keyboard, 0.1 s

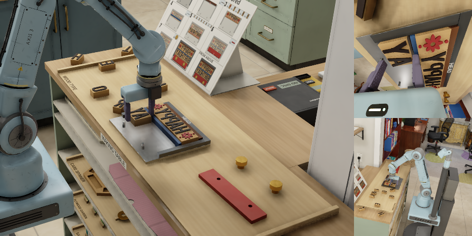R -56 816 1420, 0 100 2, 88 0 48, 60. Camera 860, 1 51 86, 100 -3 0

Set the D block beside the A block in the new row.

> r9 w1
